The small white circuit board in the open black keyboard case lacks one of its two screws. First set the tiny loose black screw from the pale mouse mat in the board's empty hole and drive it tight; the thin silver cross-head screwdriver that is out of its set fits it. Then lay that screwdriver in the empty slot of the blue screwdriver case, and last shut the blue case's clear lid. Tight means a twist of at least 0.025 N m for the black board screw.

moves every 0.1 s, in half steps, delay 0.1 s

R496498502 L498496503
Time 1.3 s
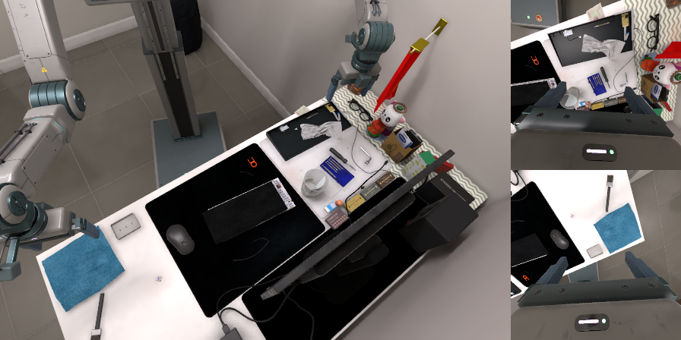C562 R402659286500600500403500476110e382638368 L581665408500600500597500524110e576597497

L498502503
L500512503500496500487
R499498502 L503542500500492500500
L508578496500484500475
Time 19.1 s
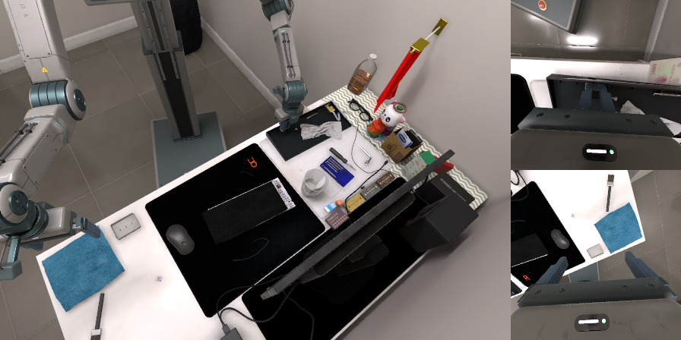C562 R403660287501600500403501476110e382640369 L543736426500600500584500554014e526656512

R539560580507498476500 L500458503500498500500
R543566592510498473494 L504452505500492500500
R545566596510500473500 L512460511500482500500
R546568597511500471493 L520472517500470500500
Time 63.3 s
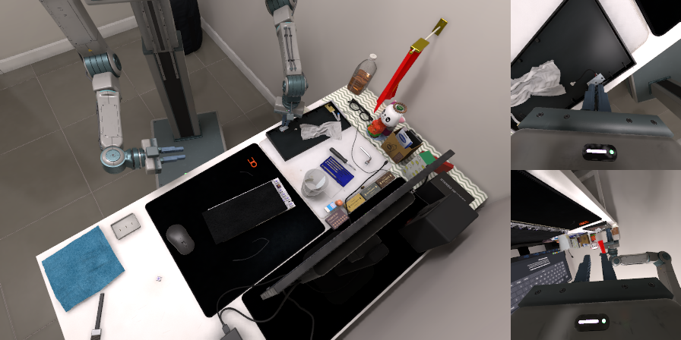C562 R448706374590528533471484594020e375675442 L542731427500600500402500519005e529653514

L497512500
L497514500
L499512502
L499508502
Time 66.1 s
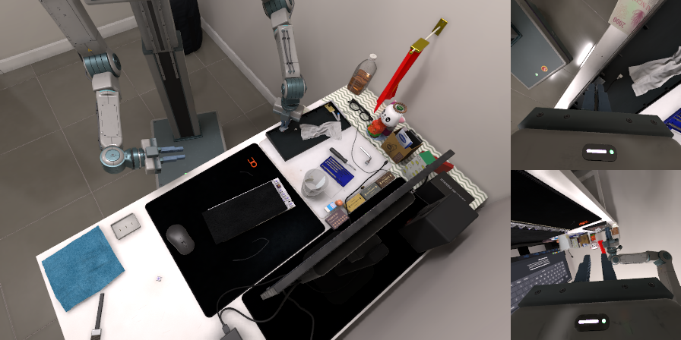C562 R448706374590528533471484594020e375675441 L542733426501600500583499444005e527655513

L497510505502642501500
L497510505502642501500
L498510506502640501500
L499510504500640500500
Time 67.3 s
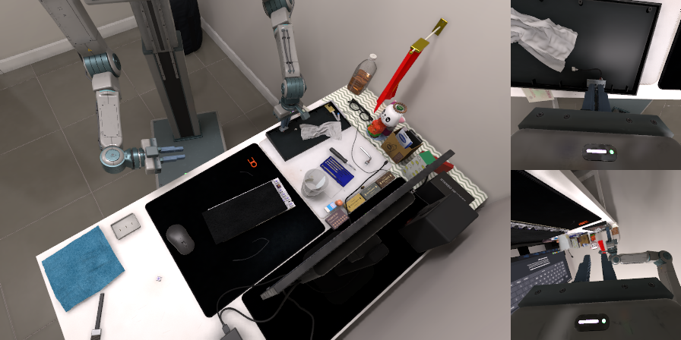C562 R448706374590528533471485594020e375675441 L542733427500600500413500451005e527655513

L500492503
L500486503
L500480503500496500500
L498482503500472500500
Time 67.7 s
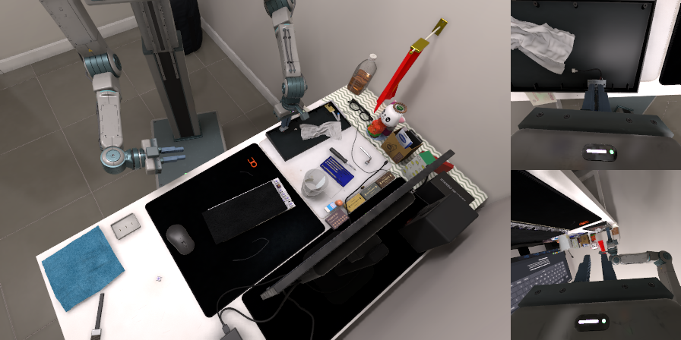C562 R448706373590528533471484594020e375675442 L542731427500600500412500453005e528654514

L496488502500442500500
L496494499500408500500
L497496498500384500500
L498498499500370500500
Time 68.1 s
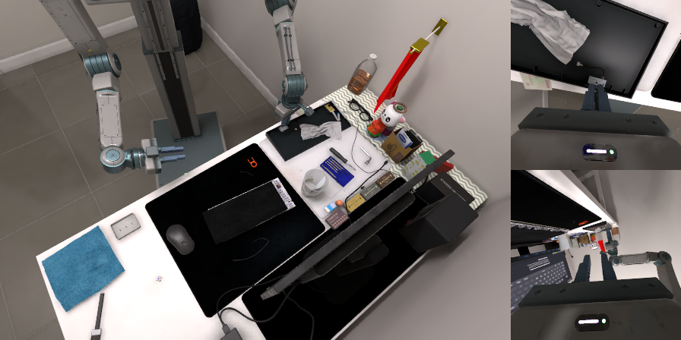C562 R448706374590528533471484594020e375675442 L542730427500600500439500421005e529653514

L497498500500364500500
L497498500500362500500
L497498500500362500500
L497498500500360500500
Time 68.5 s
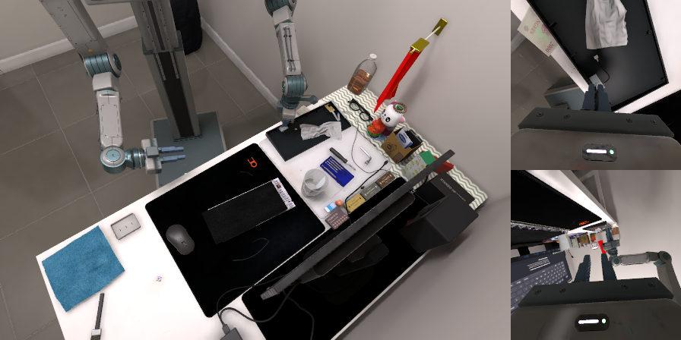C562 R448706374590528533471484594020e375675442 L542730427500600500511500401005e529654514

L498498499500360500500
L500498500500360500500
L500496500500360500500
L499496502500360500500
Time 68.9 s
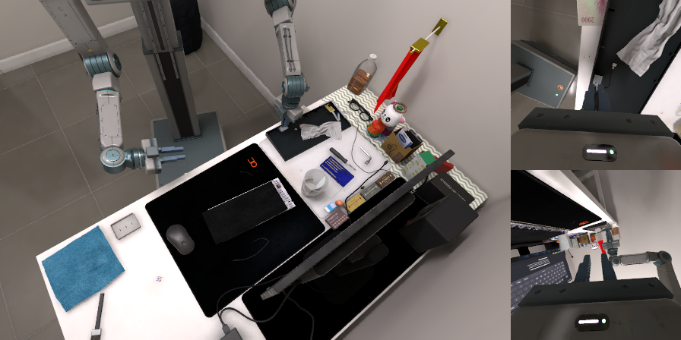C562 R448706373590528533471484594020e375675442 L542730427500600500578500438005e528654513

L499496502500360500500
L499498502500360500500
L500498500500360500500
L500498500500360500500
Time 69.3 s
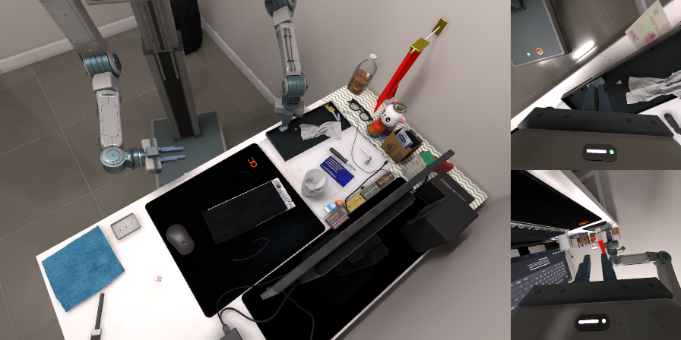C562 R448706374590528533471484594020e375675442 L542730427500600500599500511005e529654513

L499498502500360500500
L499498502500360500500
L499498502500362500500
L499498502498362499500
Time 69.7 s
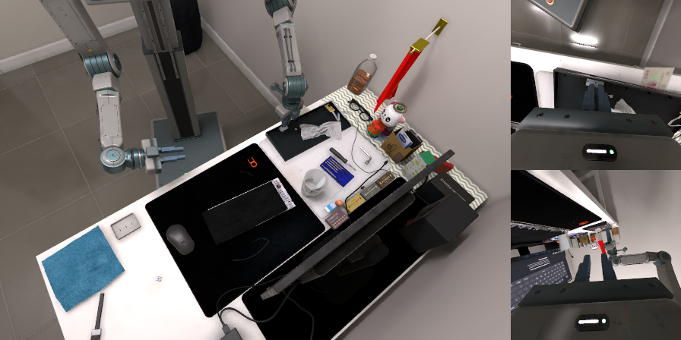C562 R448706373590528533471484594020e375675442 L542730426500600500562500578005e529654513

L499496502498360499500
L498496503498360499500
L498496503500360500500
L498498503499360502500
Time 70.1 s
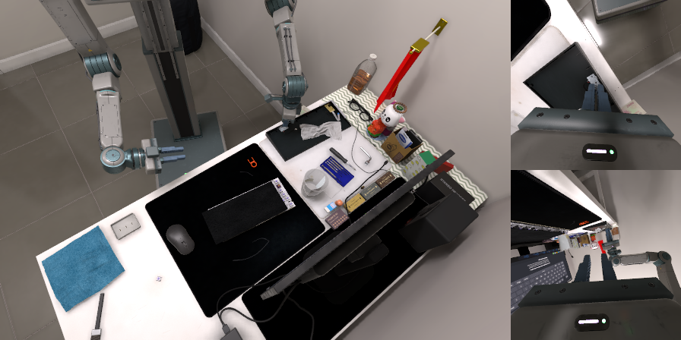C562 R448706374590528533471484594020e375675442 L542730427500600500489500599005e529654513

L498498503500360500500
L498498503500360500500
L498496503500362500500
L497496500498376499500
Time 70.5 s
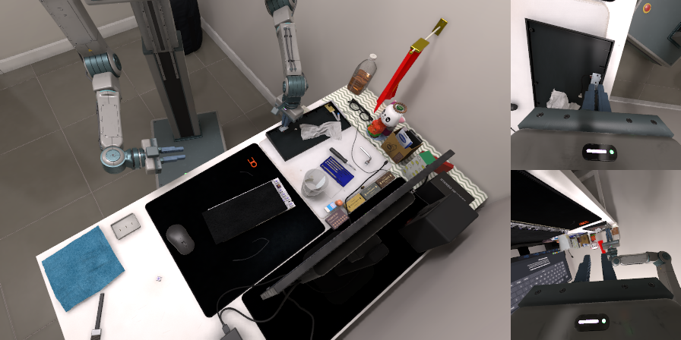C562 R448706374590528533471484594020e375675442 L542730427500600500422500563005e529653514

L497496500498394499500
L497498500500430500500
L499498502500462500500
hold
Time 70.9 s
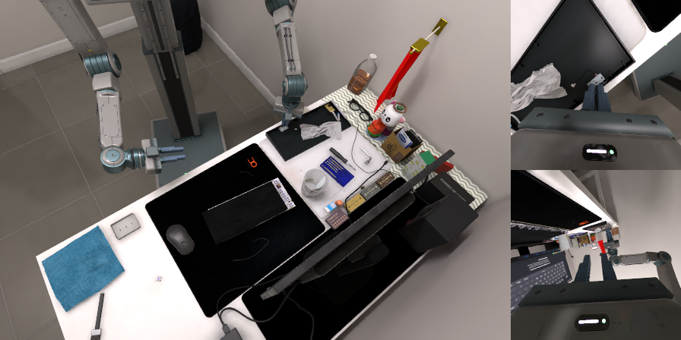C562 R448706374590528533471484594020e375675442 L542730427500600500402500521005e529653514

hold
hold
hold
L497500500
L497506500
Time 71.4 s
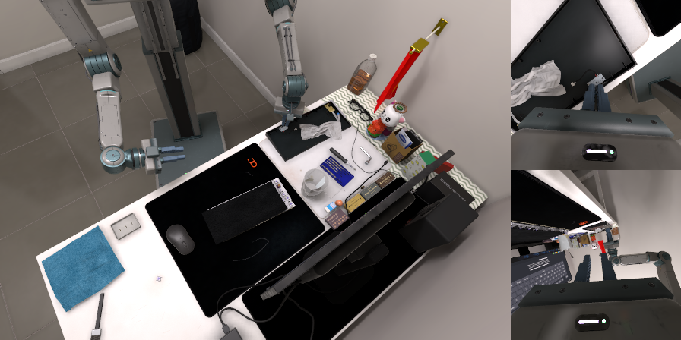C562 R448706374590528533471484594020e375675442 L542730427500600500402500519005e529653514

L496510499
L497514500
L497514500
L498514503
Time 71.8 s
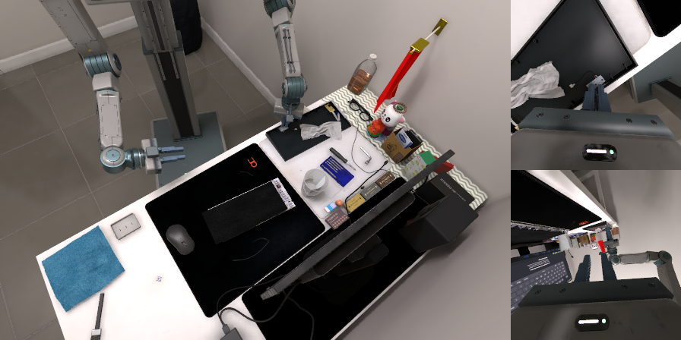C562 R448706374590528533471484594020e375675442 L542733427500600500402500519005e527655513

L498512503
L498514503
hold
hold
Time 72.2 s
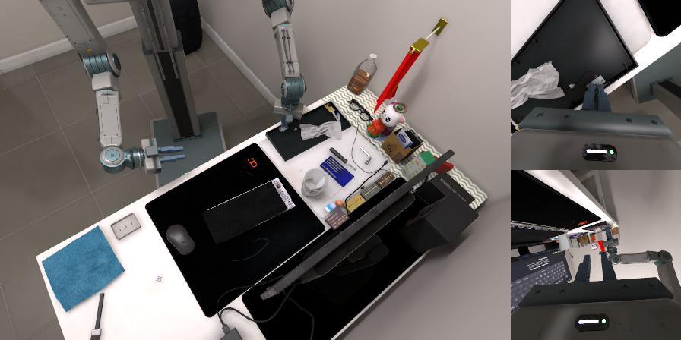C562 R447706374590528533471485594020e375675441 L542733427501600500402501519005e527655513

hold
L499514502502528501500
L499514502502558501500
L499514502502592501500
L499514502499616502500
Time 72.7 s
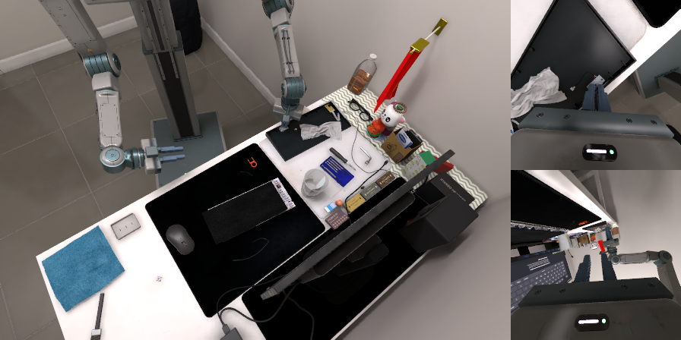C562 R447706374590528533471485594020e375675441 L542733427501600500410501543005e527655513

L499514502499632502500
L499514502502638501500
L499514502502640501500
L499514502502640501500
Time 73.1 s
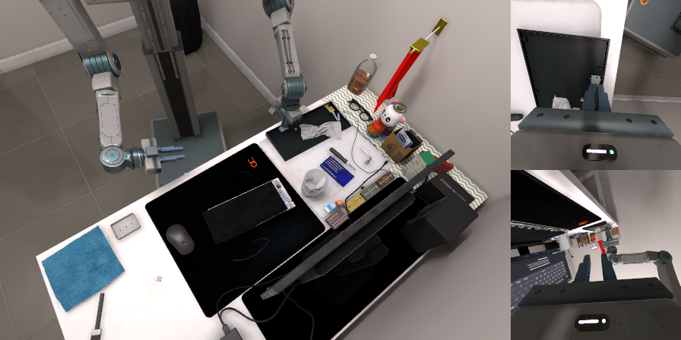C562 R447706374590528533471485594020e375675441 L542733427501600500463500593005e527655513

L497514500502642501500
L497514500500642500500
L497514500500642500500
L497514500502640501500
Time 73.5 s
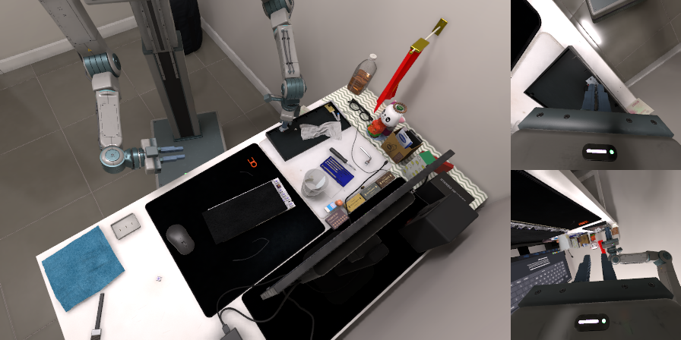C562 R447706374590528533471485594020e375675441 L542733426501600500539500592005e527655512

L497514500502640501500
L499514502502640501500
L498514503502642501500
L498514503500642500500
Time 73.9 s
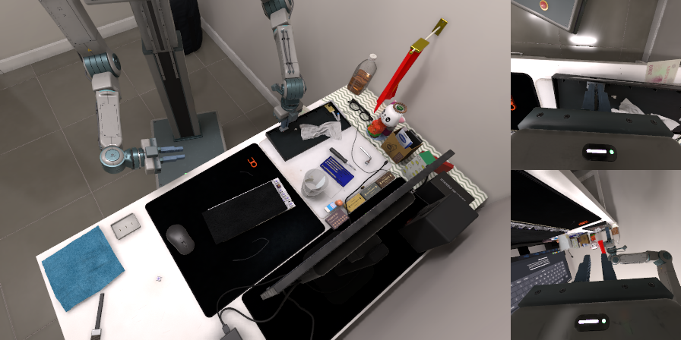C562 R447706374590528533471485594020e375675441 L542733426501600500593499538004e527655512

L498514503500642500500
L498514503502642501500
L499514504502642501500
L499514504502642501500
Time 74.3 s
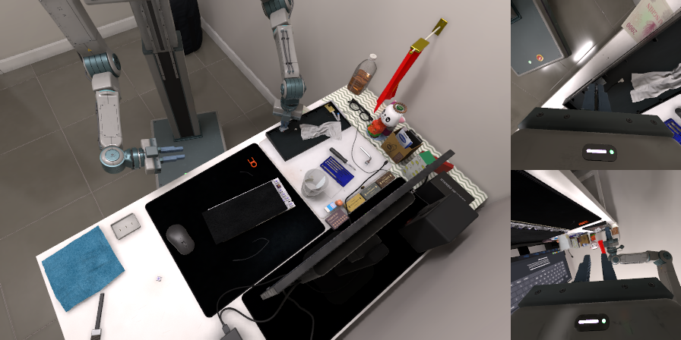C562 R447706374590528533471485594020e375675441 L541733426501600500592499461004e527655512

L499514504500640500500
L499514504500640500500
L499514504500640500500
L501514506502642501500
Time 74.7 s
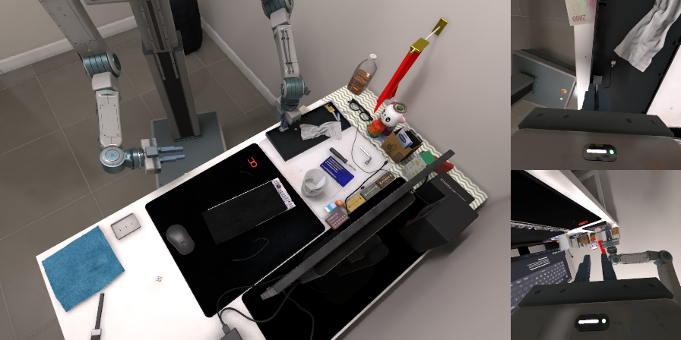C562 R447706374590528533471485594020e375675441 L541733426500600500538499408004e527655513

L501514506502642501500
L501514506500642500500
L501514506500642500500
L501514506500638500500
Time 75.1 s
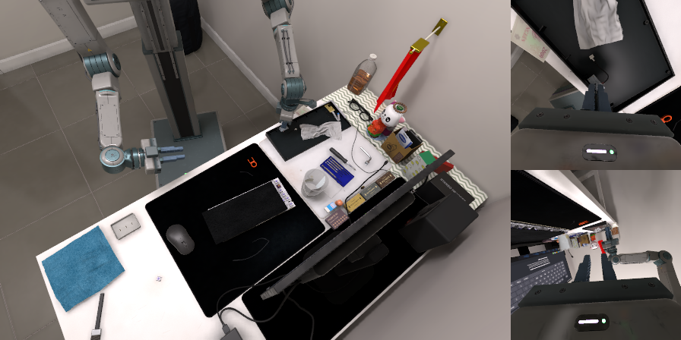C562 R447706374590528533471485594020e375675441 L541733426500600499461500408004e527655513

L501514506501626498500
L501514506501606498500
L501514506500572500500
L502512504502540501500
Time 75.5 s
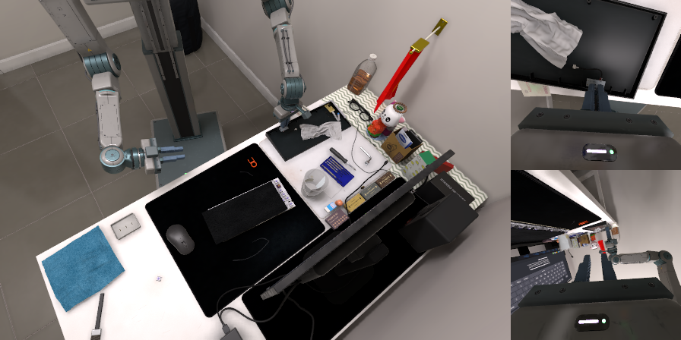C562 R447706374590528533471485594020e375675441 L541733427501600499415500447004e527655513

L502504504
L502492504
L502486504
L500480503500496500500
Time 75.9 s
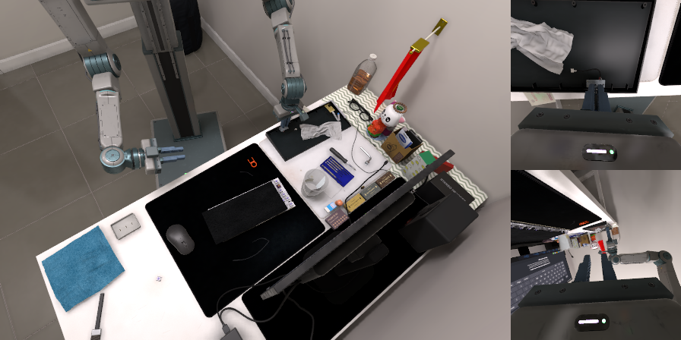C562 R448706373590528533471484594020e375675441 L542732427500600500412500453004e528655513

L496482502500472500500
L496488502500444500500
L494494501500412500500
L497496500500390500500
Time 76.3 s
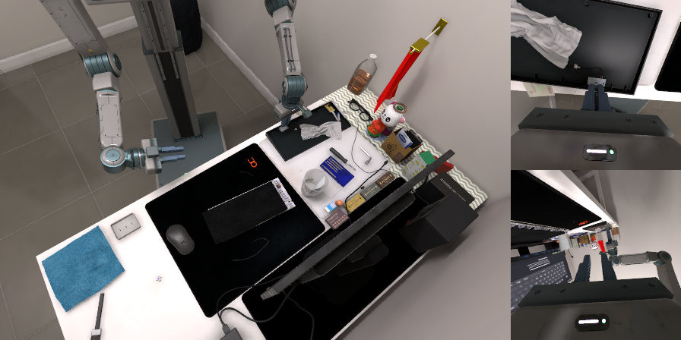C562 R448706374590528533471484594020e375675442 L542730427500600500426500433004e529654514

L498498499500374500500
L498498499500368500500
L498498499500366500500
L497498500500366500500
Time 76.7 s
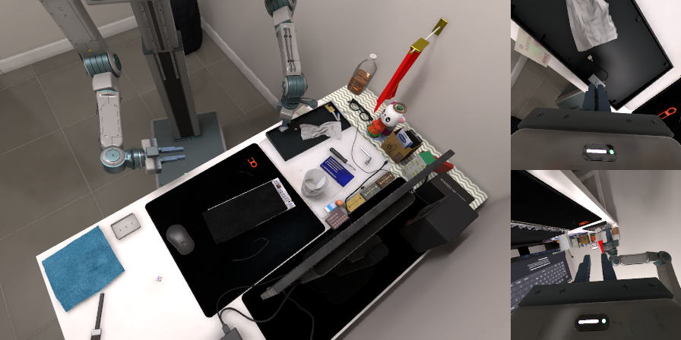C562 R448706373590528533471484594020e375675442 L542730427500600500489500401004e529654513

L497498500501366498500
L497498500501366498500
L498496499500366500500
L500496500500366500500
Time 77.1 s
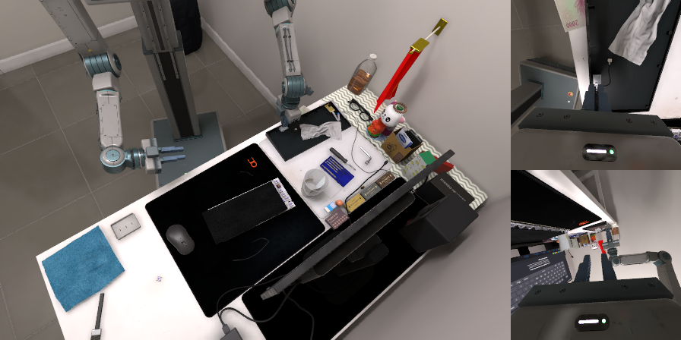C562 R448706374590528533471484594020e375675442 L542730426500600500560500420004e528654513

L500496500500364500500
L499498502500364500500
L499498502500364500500
L499498502500368500500
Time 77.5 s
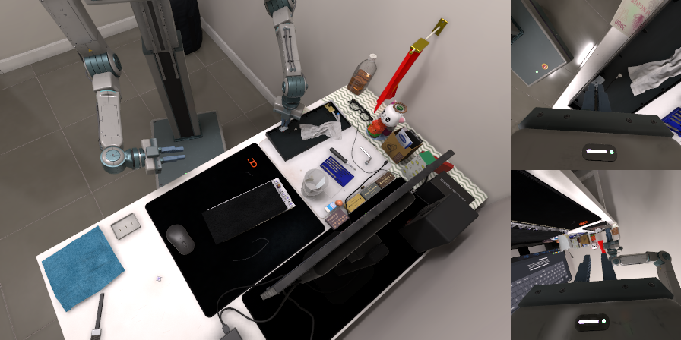C562 R448706374590528533471484594020e375675442 L542730426500600500599500483004e528654513

L499498502500380500500
L499498502500398500500
L499498502500432500500
hold
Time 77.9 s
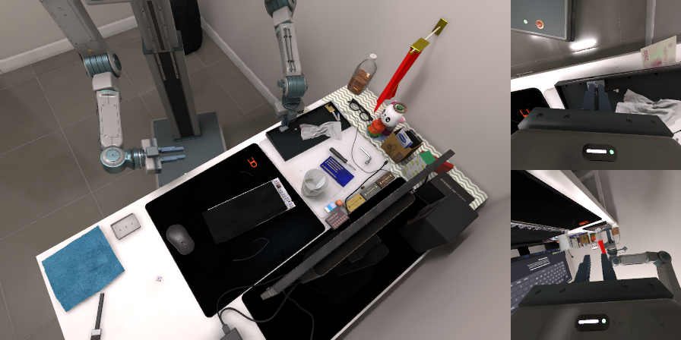C562 R448706374590528533471484594020e375675442 L542730426500600500591500541004e529654513

hold
hold
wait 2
L498500499
L498506499
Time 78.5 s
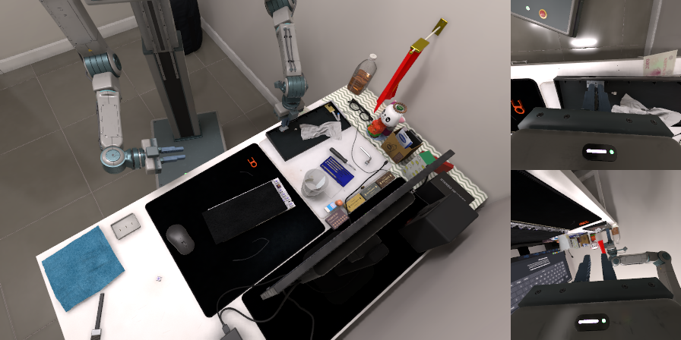C562 R448706374590528533471484594020e375675442 L542730426500600500589500546004e529654513

L498512499
L499516502
L499516502
L499514502
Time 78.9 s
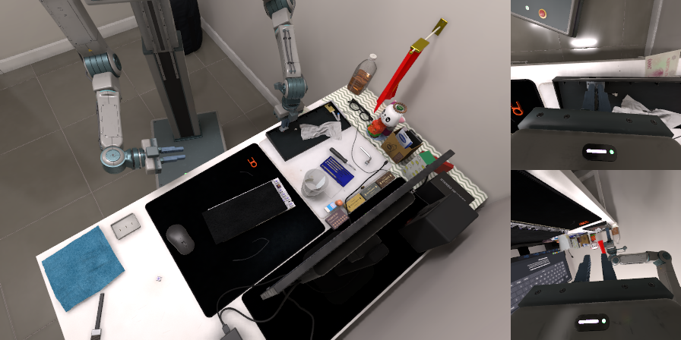C562 R448706373590528533471484594020e375675442 L542733426499600500589500546004e527655512

L499514502
L499516502500498500500
hold
hold
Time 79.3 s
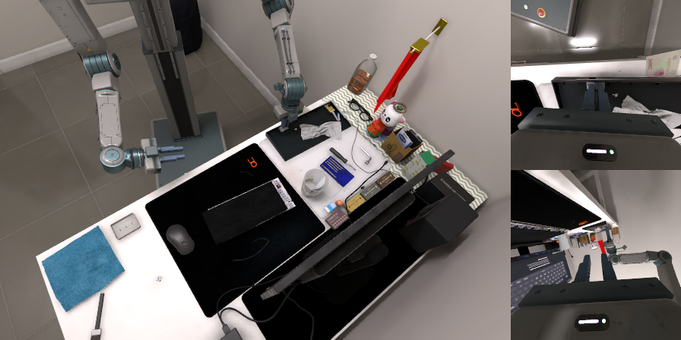C562 R447706374590528533471485594020e375675441 L542733426500600500589500546005e527655512

hold
L499516502500522500500
L499516502500548500500
L499516502500576500500
L498516503500594500500
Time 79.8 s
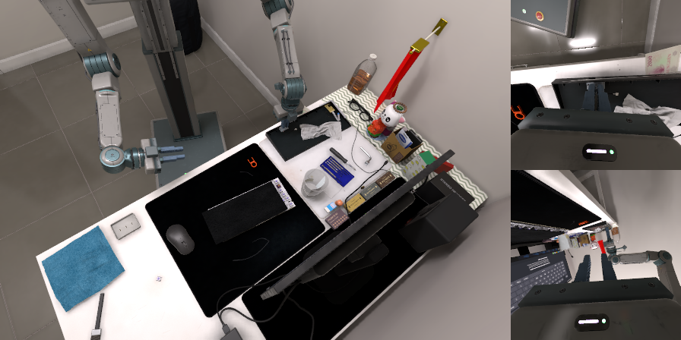C562 R447706374590528533471485594020e375675441 L542733426501600500594499533005e527655512

L498516503502606501500
L498516503502610501500
L498516503502602501500
L499516504500586503500
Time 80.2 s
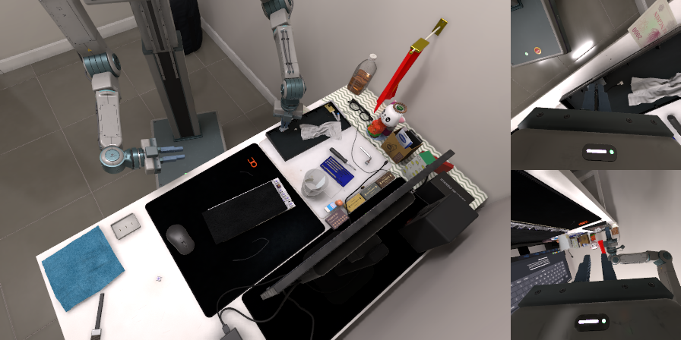C562 R447706374590528533471485594020e375675441 L542733426501600500597499477005e526656512

L499516504499558502500
L499514504
L499504504500514500500
L500494503
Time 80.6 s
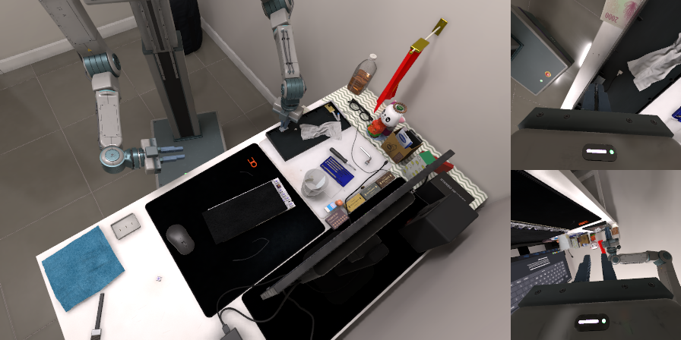C562 R447706374590528533471485594020e375675441 L541733426500600499585499448005e527655513

L500486503
L500480503
hold
hold
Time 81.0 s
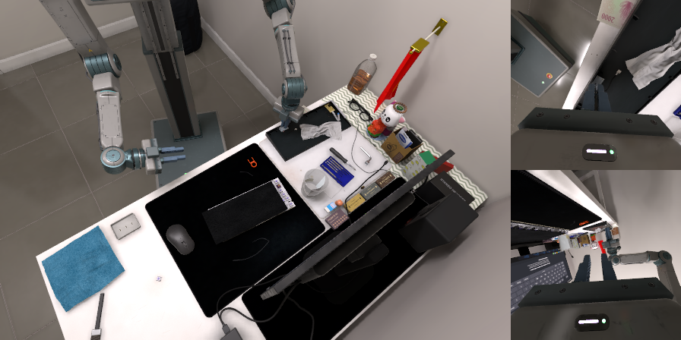C562 R448706373590528533471484594020e375675442 L542731426500600500584500447005e528654513

hold
hold
hold
hold
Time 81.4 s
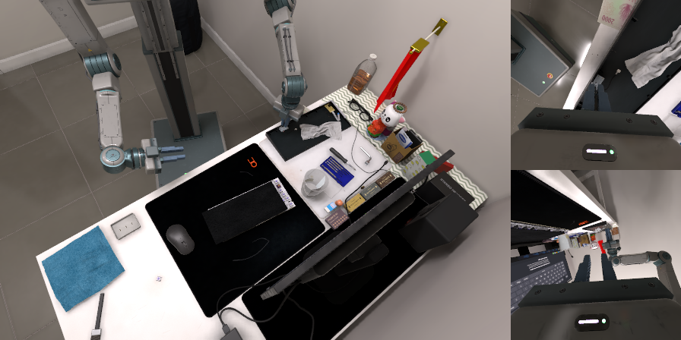C562 R448706374590528533471484594020e375675442 L542730426500600500584500446005e528654513

hold
hold
hold
L499492502
L497484500
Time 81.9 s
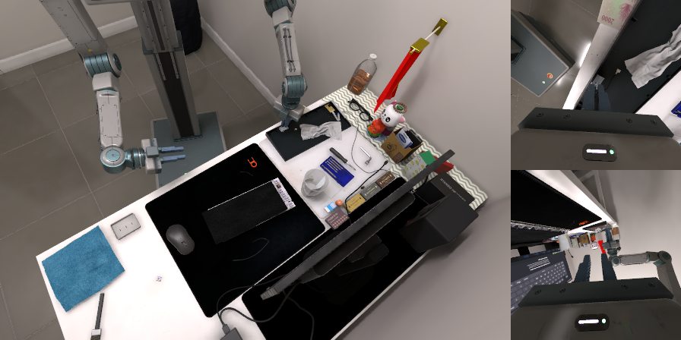C562 R448706374590528533471484594020e375675442 L542730426500600500584500446005e528654513

L490468497500498503500
L477456488501496506500
L448452473503490512500
L419456455504486518500
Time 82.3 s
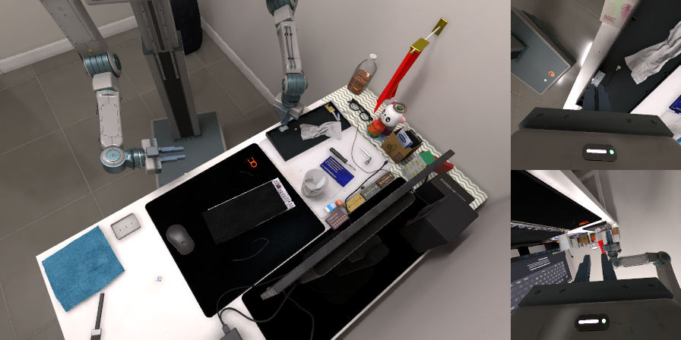C562 R448706374590528533471484594020e375675442 L539725424497600500586502448005e530653513

L396462443505480523500
L384464435504478525500
L380466431505478528500
L380466431505478528500
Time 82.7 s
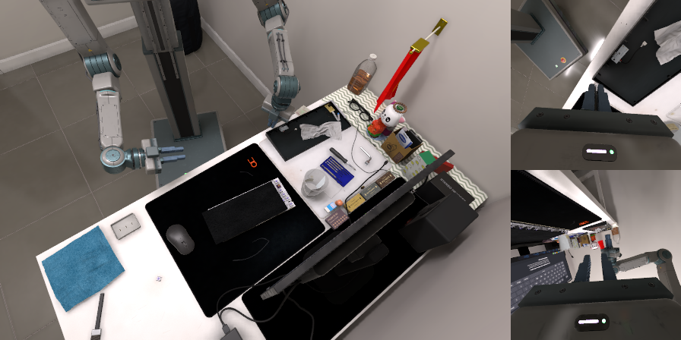C562 R448706373590528533471484594020e375675442 L522719414484599502590515459005e519663503

L380466431505478528500
L380466431505478528500
L378464430505478528500
L378464430505478528500
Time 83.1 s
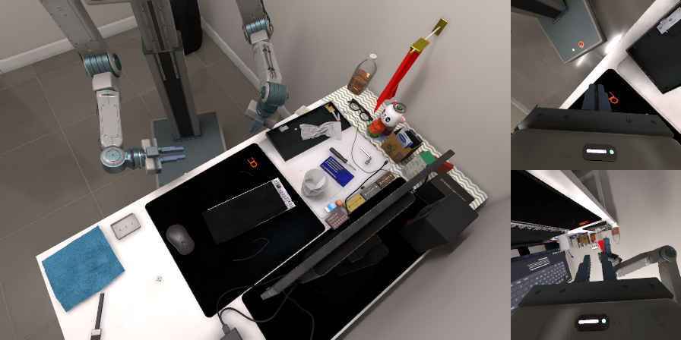C562 R448706374590528533471484594020e375675442 L502714403468595502591531471005e504671491

L378464430505478528500
L381464430505478528500
L381464430505478528500
L381466430503478530500
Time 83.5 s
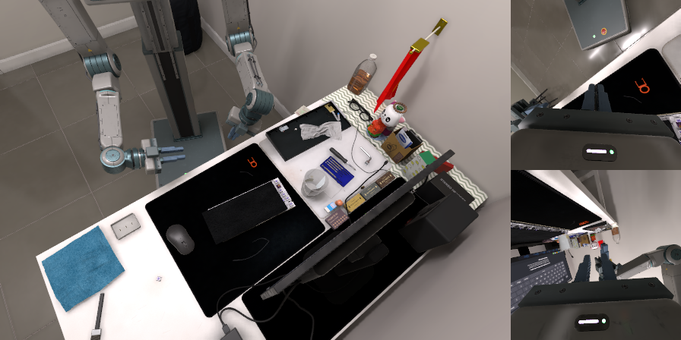C562 R448706373590528533471484594020e375675442 L483709391454589499588545483005e489675479

L384468432505478528500
L389470435504480525500
L404478446503486520500
L420490457501490513500
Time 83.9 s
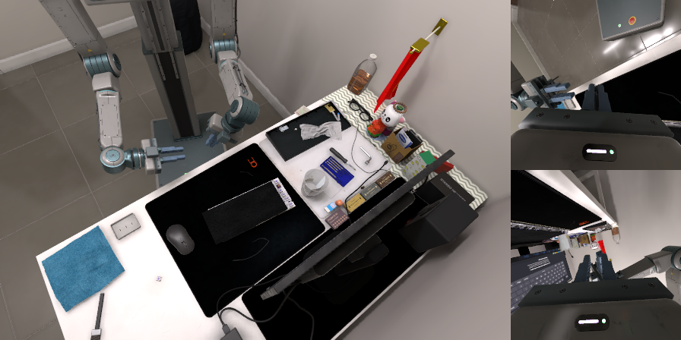C562 R448706373590528533471484594020e375675442 L465704380442581496581558494005e474675469

L437500467
L450506474
L464506482
L475504490
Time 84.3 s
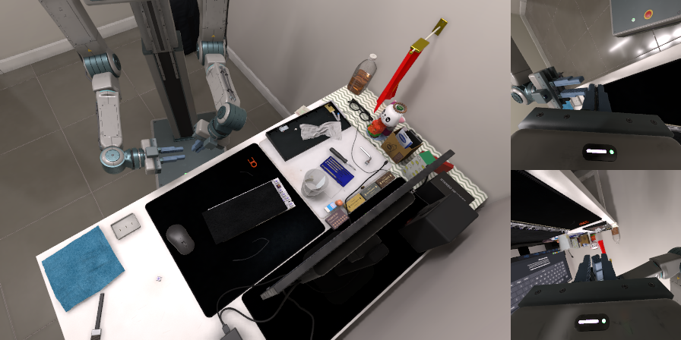C562 R448706373590528533471484594020e375675442 L455705375440580494580560496005e465674465

hold
hold
hold
hold
hold
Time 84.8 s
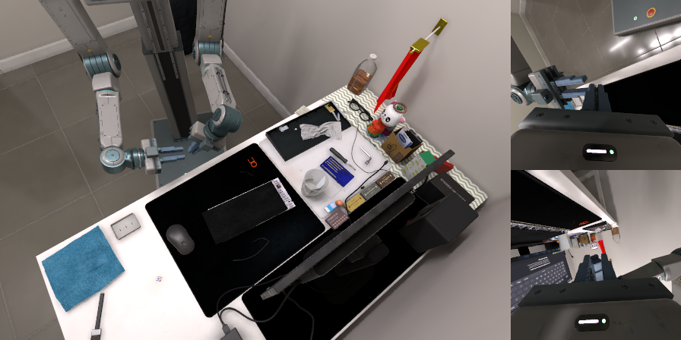C562 R448706373590528533471484594020e375675442 L454705375440580494580560496005e463674464

hold
L500498503
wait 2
R502498501
R505500503
R511502505
R519504508
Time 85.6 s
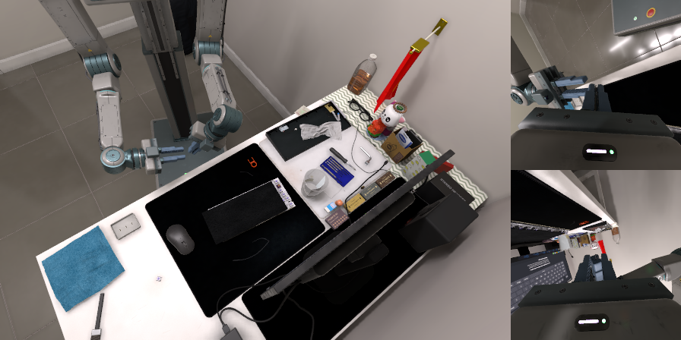C562 R448707374590528533471484594020e375675442 L454705375440580494580560496005e463674465

R525506510 L502498501
R526506509
R521504508
R514502505
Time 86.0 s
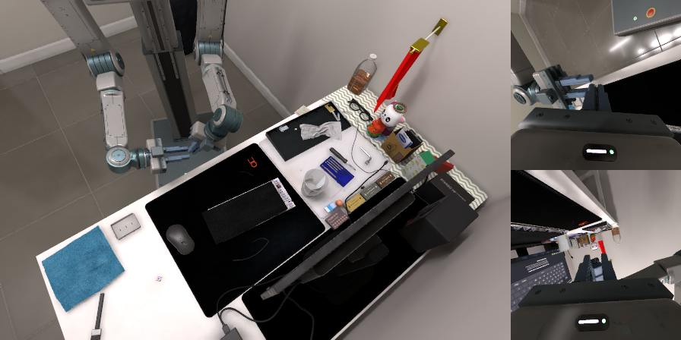C562 R452708375590528533471484594020e378674442 L454705375440580494580560496005e464674465

L499498502
hold
hold
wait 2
R502498501
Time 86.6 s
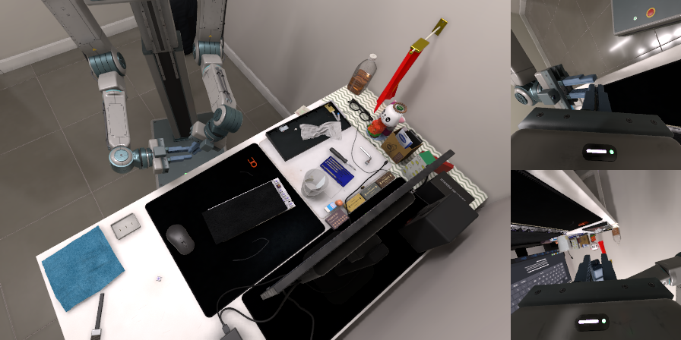C562 R453708375590528533471484594020e379674443 L454705375440580494580560496005e463674465

hold
hold
R500498503
hold
hold
R499498502500500500480
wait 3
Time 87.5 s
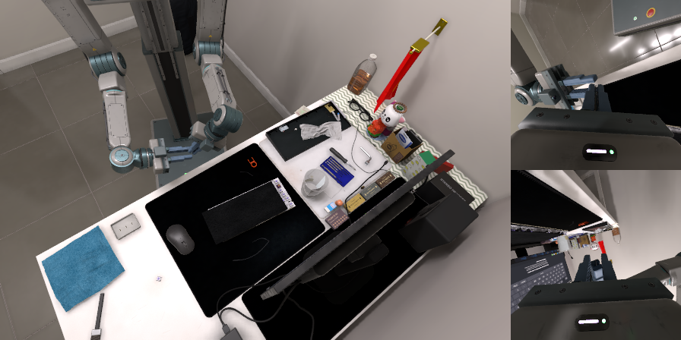C562 R453708375590528533471484594003e379674442 L454705375440580494580560496005e463674465

hold
hold
hold
hold
L499498502500500500540
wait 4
